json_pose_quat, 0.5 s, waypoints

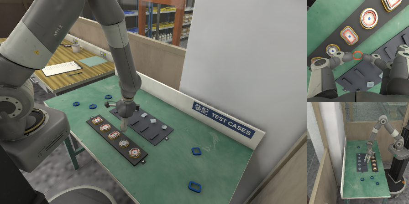R 393 -174 58, -1 16 -99, 91 41 6, 23, tips 0 -25 157, 30 115 165, 0 21 160, -30 108 170. Base. Camera -180 -493 685, 78 22 -58, 31 -95 6
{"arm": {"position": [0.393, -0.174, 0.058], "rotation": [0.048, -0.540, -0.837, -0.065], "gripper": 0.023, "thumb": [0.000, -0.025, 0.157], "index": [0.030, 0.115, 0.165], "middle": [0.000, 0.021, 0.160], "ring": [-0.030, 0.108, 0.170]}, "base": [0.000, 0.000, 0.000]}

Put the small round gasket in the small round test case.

{"arm": {"position": [0.318, -0.211, 0.043], "rotation": [0.001, -0.543, -0.840, -0.003], "gripper": 0.008, "thumb": [0.000, -0.023, 0.156], "index": [0.030, 0.116, 0.165], "middle": [0.000, 0.018, 0.159]}}
